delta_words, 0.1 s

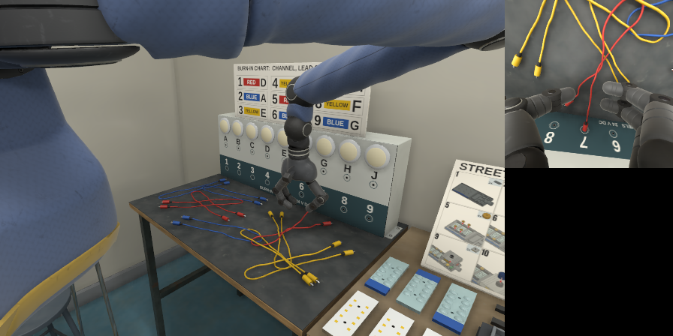R 145 424 835, 8 99 9, -80 0 61, 41, tips 0 -33 159, 15 31 160, -15 30 160. Base. Camera 511, 0 33 94, 100 1 0

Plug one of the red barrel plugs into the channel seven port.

R right 13 cw 3 close 5t500502500i500496500m500496500 B500500500
